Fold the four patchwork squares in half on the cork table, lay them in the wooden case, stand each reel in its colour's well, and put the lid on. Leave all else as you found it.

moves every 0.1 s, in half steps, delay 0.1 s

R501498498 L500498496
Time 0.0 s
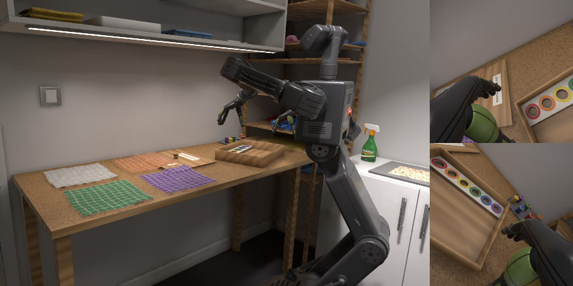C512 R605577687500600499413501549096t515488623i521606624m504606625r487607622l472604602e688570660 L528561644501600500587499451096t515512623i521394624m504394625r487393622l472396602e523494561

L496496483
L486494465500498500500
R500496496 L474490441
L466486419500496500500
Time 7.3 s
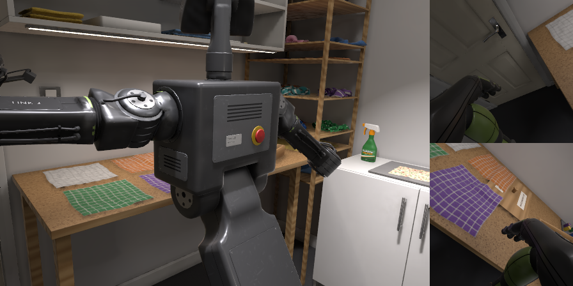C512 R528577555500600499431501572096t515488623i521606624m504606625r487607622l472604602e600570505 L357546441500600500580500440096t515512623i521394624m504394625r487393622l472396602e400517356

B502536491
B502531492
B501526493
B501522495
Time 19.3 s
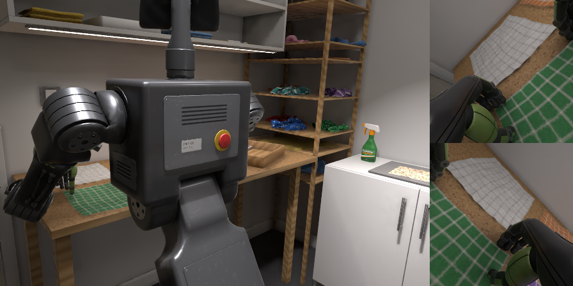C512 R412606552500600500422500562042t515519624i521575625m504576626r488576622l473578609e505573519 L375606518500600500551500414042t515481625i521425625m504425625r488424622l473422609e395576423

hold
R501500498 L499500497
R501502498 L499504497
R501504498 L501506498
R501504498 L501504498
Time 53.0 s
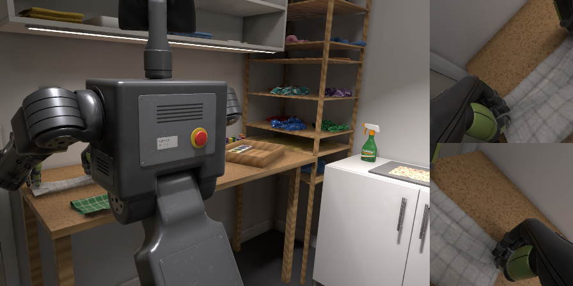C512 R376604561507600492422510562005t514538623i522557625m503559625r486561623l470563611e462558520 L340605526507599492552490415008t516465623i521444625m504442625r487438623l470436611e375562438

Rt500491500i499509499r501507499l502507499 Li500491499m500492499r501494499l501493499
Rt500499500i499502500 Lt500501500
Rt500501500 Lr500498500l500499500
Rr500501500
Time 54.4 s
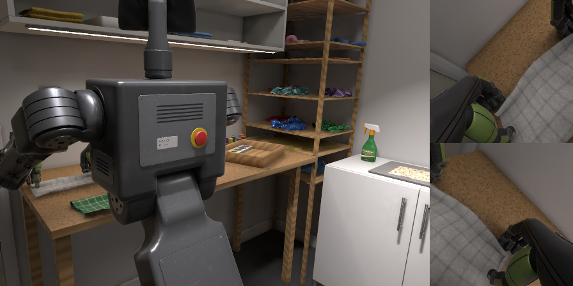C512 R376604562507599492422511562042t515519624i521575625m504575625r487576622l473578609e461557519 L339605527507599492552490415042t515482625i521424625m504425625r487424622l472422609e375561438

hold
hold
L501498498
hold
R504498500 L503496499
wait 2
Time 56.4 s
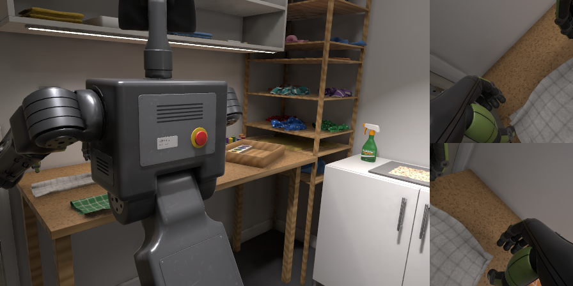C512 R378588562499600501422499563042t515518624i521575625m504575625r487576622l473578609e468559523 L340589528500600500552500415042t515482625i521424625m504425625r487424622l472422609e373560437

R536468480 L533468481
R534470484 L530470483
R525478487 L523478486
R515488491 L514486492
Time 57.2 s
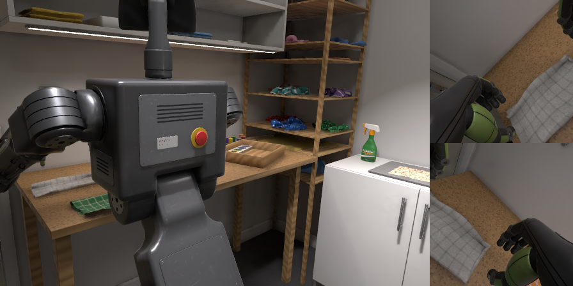C512 R386581558500600500422500563042t515518624i521575625m504575625r487576622l473578609e475562526 L348582524500600499552500415042t515482625i521424625m504425625r487424622l472422609e371561433

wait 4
B500498500
R501498498 B499491500
B498480500
B498469500
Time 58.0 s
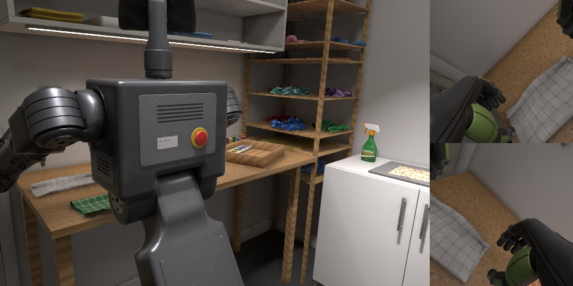C512 R387581558500600501422500563042t515518624i521575625m504575625r487576622l473578609e476562527 L348582525500600500552500415042t515482625i521424625m504425625r487424622l472422609e372561434

B497460500
R508498505 B496453500
B496447500
B496442500
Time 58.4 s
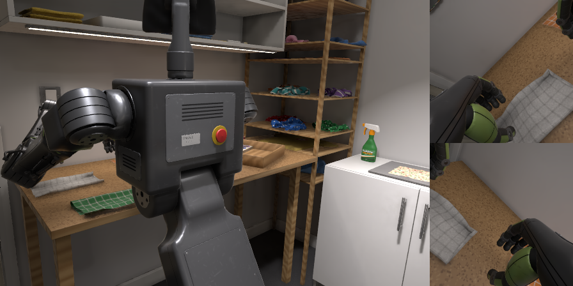C512 R401581569500600500422500563042t515518624i521575625m504575625r487576622l473578609e490562537 L362582535500600499552500414042t515482625i521424625m504425625r487424622l472422609e386561445

B495440500
B494439499
B495440499
B495442500
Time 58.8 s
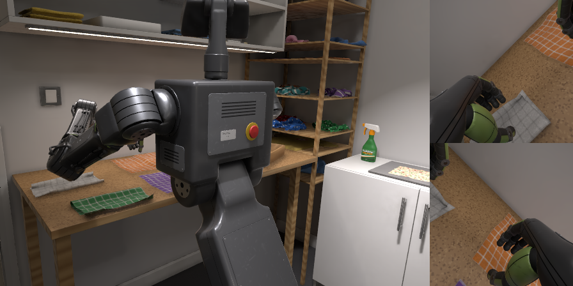C512 R422581584500600500422500563042t515518624i521575625m504575625r487576622l473578609e510562553 L383582551500600499552500415042t515482625i521424625m504425625r487424622l472422609e407561460

B496446500
B496452500
B497461500
B497469500
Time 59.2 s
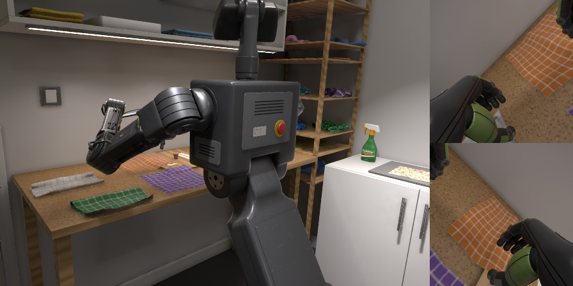C512 R442581599499600500422499563042t515518624i521575625m504575625r487576622l473578609e530562567 L403581566499600499552500414042t515482625i521424625m504425625r487424622l472422609e426561475

B498479500
B499489500
hold
hold
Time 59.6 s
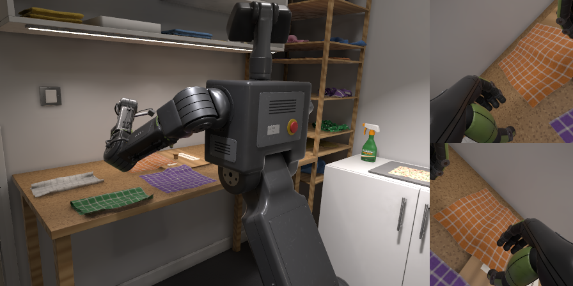C512 R450581605499600500422499563042t515518624i521575625m504575625r487576622l473578609e538562573 L412581572499600499552500414042t515482625i521424625m504425625r487424622l472422609e434561480

hold
hold
hold
hold
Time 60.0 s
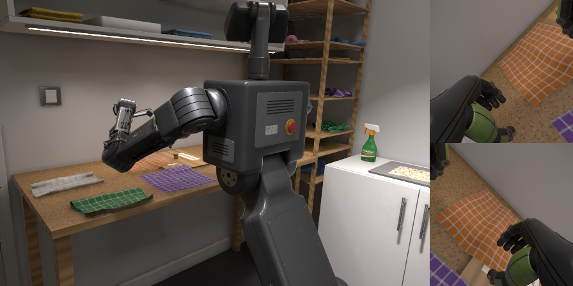C512 R449581604500600500422500563042t515518624i521575625m504575625r487576622l473578609e538562573 L410582571500600500552500414042t515482625i521424625m504425625r487424622l472422609e434561480

hold
hold
hold
R520500484 L520502484
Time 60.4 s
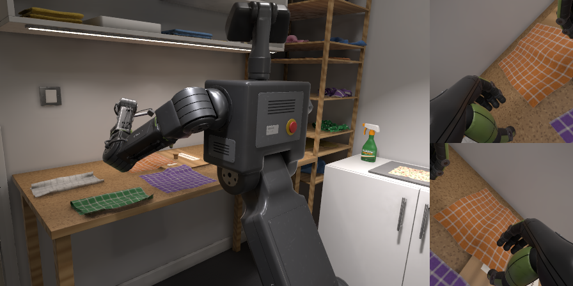C512 R450581605500600500422500563042t515518624i521575625m504575625r487576622l473578609e538562573 L411582571500600499552500414042t515482625i521424625m504425625r487424622l472422609e434561480

R543504470e538522507 L543506470
R563510457e557532507 L561510456
R574512447e564536503 L574514447
R579514443e570532502 L579516443
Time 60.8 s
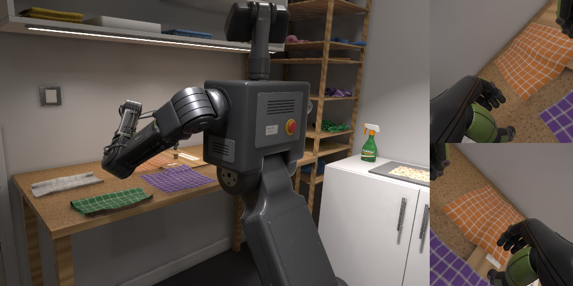C512 R457583599499600501422499563042t515518624i521575625m504575625r487576622l473578609e546567574 L419583566500600500552500414042t515482625i521424625m504425625r487424622l472422609e435566475

R579516443e569530499 L580516441
R577518445 L579516443
R579518443 L579518443
R579514443 L577518442
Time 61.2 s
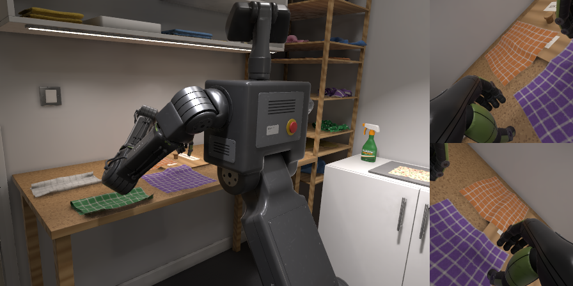C512 R474587587499600501422499562042t515518624i521575625m504575625r487576622l473578609e562575573 L436587553499600500552501415042t515482625i521424625m504425625r487424622l472422609e438575466

R579514443 L580516441
R577516442 L579516443
R575516445 L575516445
R560512457 L559512455
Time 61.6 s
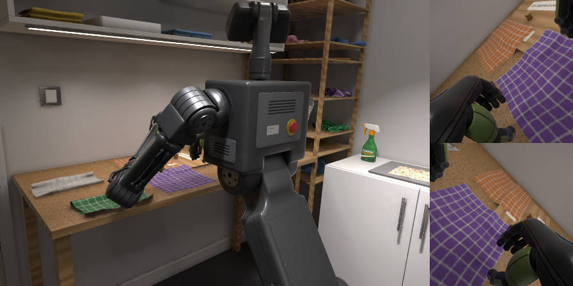C512 R492590574499600500422499562042t515518624i521575625m504575625r487576622l473578609e577580569 L453591541499600500552501415042t515482625i521424625m504425625r487424622l472422609e443582458

R540506471 L541508469
R520502484 L520504484
hold
hold
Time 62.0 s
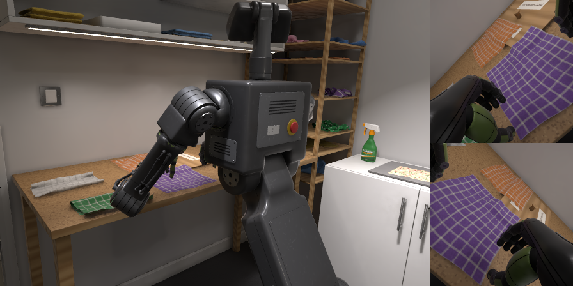C512 R501592567499600500422499562042t515518624i521575625m504575625r487576622l473578609e586581566 L463593533499600500552500415042t515482625i521424625m504425625r487424622l472422609e447585455

L500498500
R502500497 L503500499
R500508496 L501508498
R500518496 L501518498
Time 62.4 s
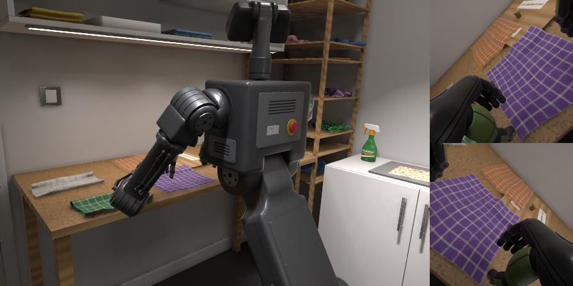C512 R501592567500600500422500562042t515518624i521575625m504575625r487576622l473578609e586582566 L463593534500600500552500415042t515482625i521424625m504425625r487424622l472422609e447585455

R499528497 L499528497501500498500
R499534497 L499534497
R500538496 L499538497
R500538496 L501536498
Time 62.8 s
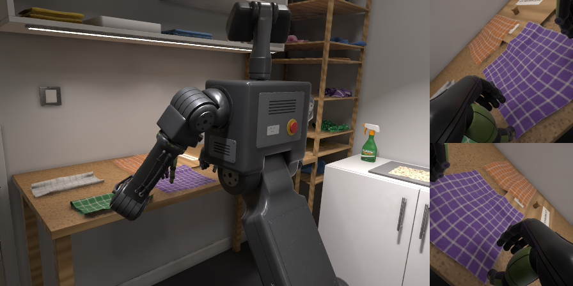C512 R501599567500600500422500562042t515518624i521575625m504575625r487576622l473578609e588583564 L463599534500600500552500415042t515482625i521424625m504425625r487424622l472422609e448587451

R501530498e512500496 L501528498e500500481
R501518498 L501518498
R501508498 L499508497
L501502498
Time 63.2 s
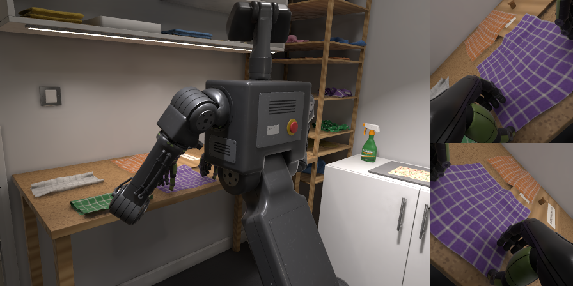C512 R501605567500600500422500562042t515518624i521575625m504575625r487576622l473578609e592583562 L463606534500600500552500414042t515482625i521424625m504425625r487424622l472422609e449587447

hold
hold
hold
R500502500 L501502498
R500504500 L501504498
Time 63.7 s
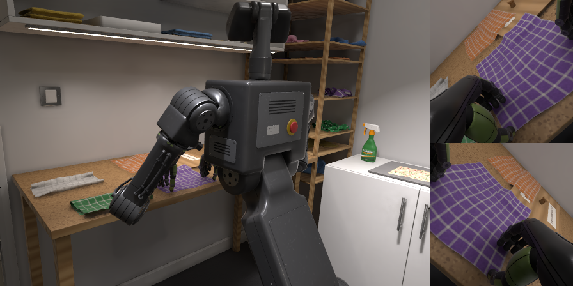C512 R501606566500600500422500562042t515518624i521575625m504575625r487576622l473578609e592583562 L463606534500600500552500414042t515482625i521424625m504425625r487424622l472422609e449588447

R501506498 L499506497
R502506497 L499506497
R501506498 L501506498
R499504497 L501504498
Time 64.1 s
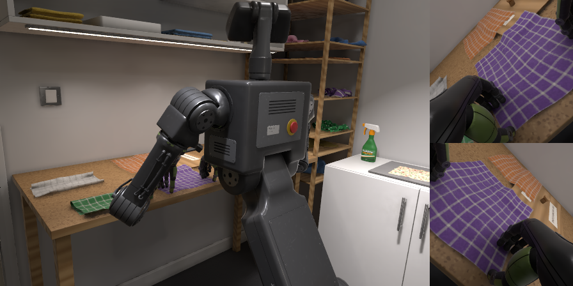C512 R501608566500600500422500562042t515518624i521575625m504575625r487576622l473578609e593584562 L463608534500600500552500414042t515482625i521424625m504425625r487424622l472422609e449588446

R501506498 L501506498
hold
Lt500500499
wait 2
Lt501500500
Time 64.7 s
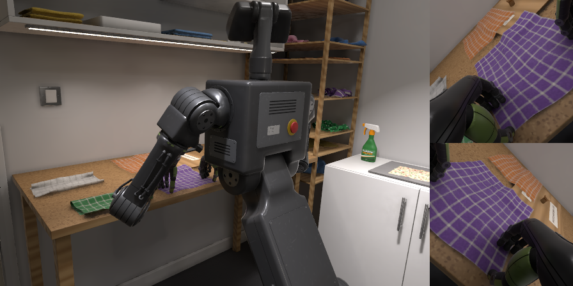C512 R501608566500600500422500562042t515518624i521575625m504575625r487576622l473578609e592584562 L463608534500600500552500414042t515482624i521424625m504426625r487424622l472422609e449588446

Lr500503500l500504500
Lt501495500i500502500m500501500r500505500l500505500
Lt501491499i500504500m500502500
Lt501490499
Rt500505500i500495500m500495500r500495500l500496500 Lt501488499i500505500m500503500r500502500l500502500
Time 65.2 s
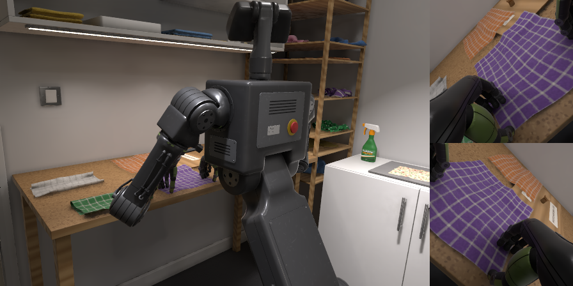C512 R501608566500600500422500562042t515518624i521575625m504575625r487576622l473578609e592584562 L463608533500600500552500414037t515478624i521427625m504426625r487429622l472427609e449588446

Rt500504500 Lt502481495i500511498m501507499r500503500l500503500
Ri500495500m500495500r500495500 Lt503472490i499517496m501510498r500503500l500503500
Rt500505500i500495500m500495500r500495500l500496500 L501506498t502474490i499517496m500511498r500504500l500504500
Ri500495500m500495500r500495500l500496500 L501504498500500500500i500512497m500509498r500505500l500505500
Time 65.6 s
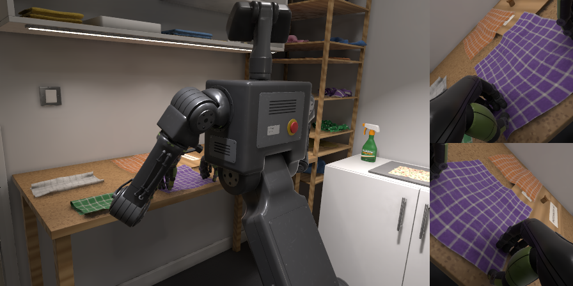C512 R501608566500600500422500562037t515519624i521570625m504570625r487570622l473574609e592584562 L463609534500600501552500414002t518454617i520440622m505434623r487432622l472430609e449588446

R500498500500500500500i500495500m500495500r500495500l500496500 L501498498t497517508i501496503m500501502r500505500l500505500
Rt500501500i500495500m500495500r500495500l500495500 Lt498517509m500500503r500506500l500505500
Rt500498500i500495500m500495500r500495500l500495500 Lt498513507i500498502m500500502r500506500l500506500
Ri500495500m500495500r500495500l500495500 Lt500502503i500500502m500502502r500506500l501506500
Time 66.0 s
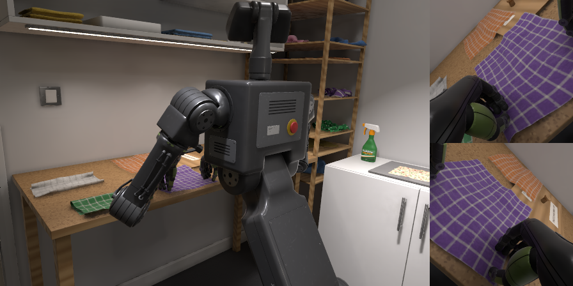C512 R501608567500600499422500562028t515522624i521564626m504564625r487564622l472568610e592584562 L463608534500600501552501415007t515462623i521440624m504439624r487438622l472436609e449588445

Ri500494500m500495500r500495500l500494500 Lt500499501i500502501m500504501r500506500l501506500
Ri500494500m500495500r500495500l500494500 Lt500498501i500503501r500506500l500506500
Ri500494500m500495500r500494500l500494500 Lt500496500i500505500m500505500r500506500l500505500
R502492497i500493500m500495500r500494500l500494500 L502496497i500506500m500505500r500506500l500505500
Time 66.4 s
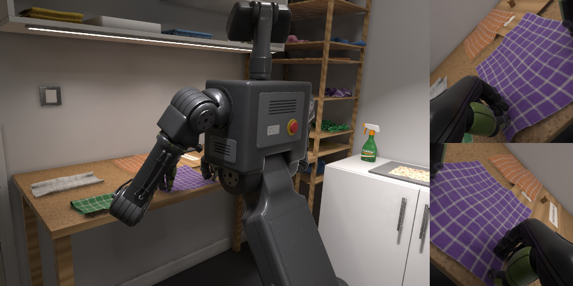C512 R501608567500600500422500562024t515520624i521558626m504558625r487558622l472561610e592584562 L463608534500600501552501414004t515461625i521442626m504443626r487446622l472443609e449588446

R504484493i500493499m500495500r500494500l500494500 L504488493t500494500i500506500m500506500r500506500l500506500
R504474493i500493499m500495500r500494500l500494500 L505476492t500495500i500506500m500506500l500506500
R507466493i500494499m500495500r500494500l500494500 L506466490i500507499m500506500
R508460491502500501500i500495499m500494500l500494500 L506462490499500502500t500494498i500505498m500502499
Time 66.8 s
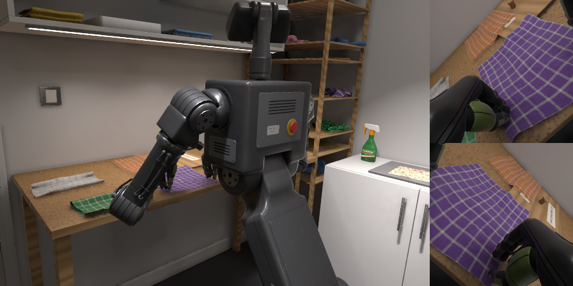C512 R502604566500600500422500562017t515520624i521551625m504552626r487551622l472554610e592583562 L463605533500600500552500415000t515457625i521447626m504449626r487452622l472450610e449588446

R506460490t500509499i500498499m500499499r500501500l501500499 L506462490t502480492i499513495m500505496
R505462492t502524495i499493497m501496497 L508460491t500499499i500501500m500499499r500497500l500496500
R505462492t500510500i500504501m500502500 L505462492t501499499
R505462492t500506501 L504462493
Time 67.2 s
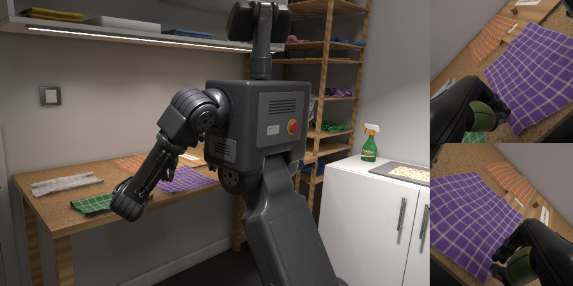C512 R503596564500600500422499562000t515532623i520542623m504548624r487550622l473552609e589582564 L465596531500600500552500415000t514458625i522450626m504450625r487451622l472450609e448587450

R504462493t500502502 L507462493t502488496i499506498m500503499
R504468493t500506501 L506468494m500503499
R503478495t500507500 L503478495t501493498i499503499m500501500
R502488497t500508500 L502488497t501498499i500501499
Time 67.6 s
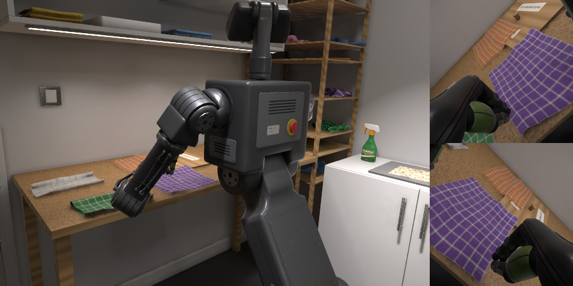C512 R504588563500600500422499562000t515535625i521547624m504550625r487551622l473553609e585582566 L466589530500600500552500415000t514457624i521449626m504450625r487450622l472447609e448586455

Rt500508499i500503501 L501494498t501499499i500501499
Rt501506498i500501500m500499499 Li500501499
R501498498m500499500
Lt501496499i500499500
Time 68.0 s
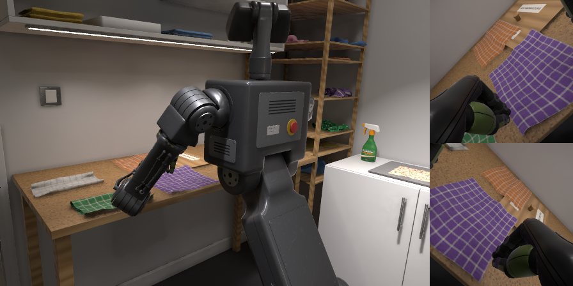C512 R504588563500600500422500562000t515539625i521549625m504550625r487551622l473553609e584581567 L466588530500600500552500415000t514460625i521451625m504450625r487450622l472447609e448585456

Rt501506498
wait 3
Lt501497499i501498500
Rt501505498m500500499
hold
hold
R501504498t501503499i501504501m500502501r500502500l499502501 L501504498t500499499i500495501m500497500r500497500l500498500
R501510498t500493500i501513502m500512502r500511501l498509502 L500510500t500509500i502487502m500492500r500492500l499493501
R501516498t500483500i502523502m500518501r499523501l498519501 L500516500t500520500i502477502m500481502r500481500l500480500
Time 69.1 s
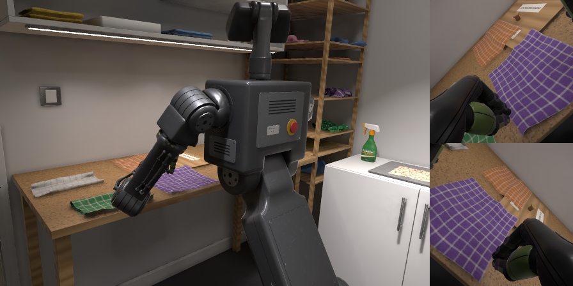C512 R504589563500600500422500562000t514538624i521548625m504550625r487552622l472554609e585581567 L466589530500600500552500414000t514460624i522450625m504449625r487448622l472446609e448586456

R500520500t500480500i501525501m500520500r500519500l500517500 L500518500t501522500i500476501m500481500r500479500
R500520500i500518499m500512499r501511499l501512499 L500520500i499482499
R498520499i499510498m500510500r501506499l501509499 L498522499i498490498m500490499r500491499l501491499
R499522497t501498500i499503499l501506499 L497522501t500502500i499497499
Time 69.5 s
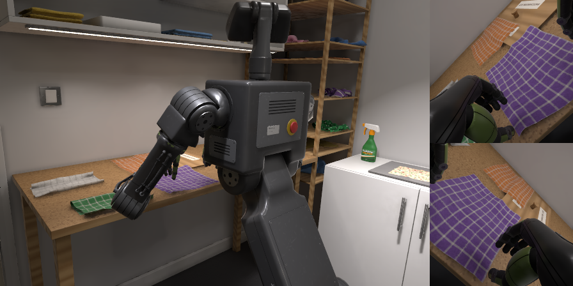C512 R504593563500600500422500562038t514519624i522573626m504571625r487572622l472573610e588582565 L466594530500600500552500414039t514481624i522426627m504430625r487427622l472428610e448587453

R501522498 L499522502r500498500
R500522500 L500520500501500498500t500499500i500501499
R500522500 L500520500
R500520500 L499522502
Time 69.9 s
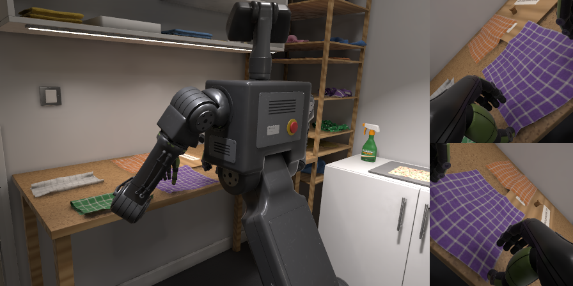C512 R504598563500600500422500562042t515518624i521575626m504575626r487575622l472578609e590583563 L465599531500600500552500414042t515482624i521425626m504425625r487424622l473423609e449587449

R500520500 L499522502
R500520500 L500520500e496498491
R500520500500502500500 L500520500e496498491
R501516498 L500516500500500500500
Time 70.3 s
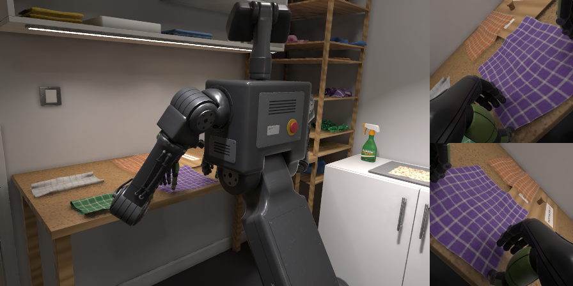C512 R504603564500600500422500563042t515518624i521575626m504575626r487575622l472578609e593584562 L465604531500600500552500415042t515482624i521425625m504425625r487424622l473423609e449588447

R499510497500500500500 L500510500
hold
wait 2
R501500498 L501500498
R501502498 L501502498
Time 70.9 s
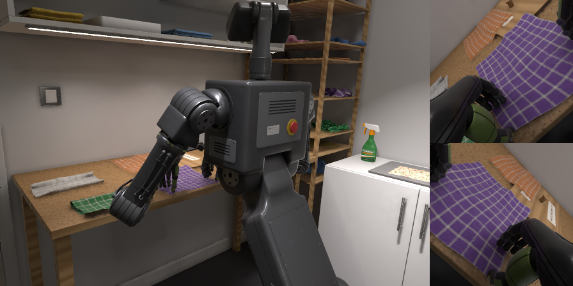C512 R504606564500600500422500563042t515518624i521575626m504575626r487575622l472578609e594584561 L465606532501600500552500414042t515482624i521425625m504425625r487424622l473423609e450588446

R501504498 L501504498
R501506498 L501506498
R501506498 L501506498
R501504498 L499504497
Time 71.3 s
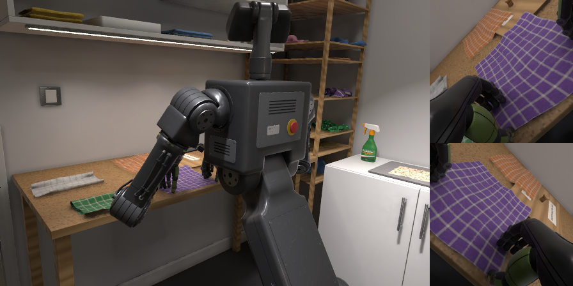C512 R504607564500600500422500563042t515518624i521575626m504575626r487575622l472578609e594584560 L465608532501600500552500414042t515482624i521425625m504425625r487424622l473423609e450588445

R501504498 L499506497
R501506498
R501508498
L501506498
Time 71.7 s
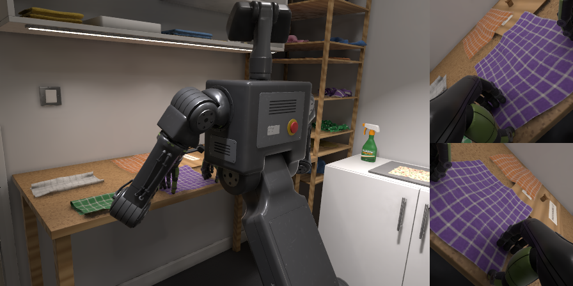C512 R504608564500600500422500563042t515518624i521575626m504575625r487575622l472578609e595584560 L465608532501600500552500414042t515482624i521425625m504425625r487424622l473423609e450588445

hold
R501506498 Lt501500500
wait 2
Rt500506500i500494500m500495500r500494500l500494500 Lt500495500i500504500m500505500r500505500l500506500
hold
Rm500495500r500494500l500494500 Li500504500r500505500
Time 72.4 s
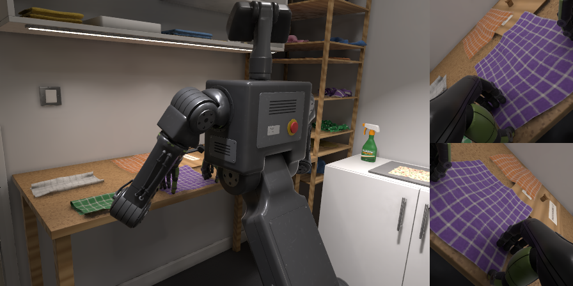C512 R504608564500600500422500563040t515519624i521573626m504573625r487573622l472575609e595584560 L465608532500600500552500414040t515482624i521427625m504426625r487426622l472425609e450588445

R500504500i500493500m500495500r500494500l500495500 Li500504500m500505500r500505500l500505500
Rt500505500i500494500m500495500r500494500l500495500 L498506499t501495500i500504500m500505500r500505500l500505500
R500506500t500505500i500493500m500495500r500494500l500495500 Lt501500500i500504500r500505500l500505500
R501506498t500504500i500492499m500495500r500494500l500495500 Li500504500m500505500r500506500l500505500
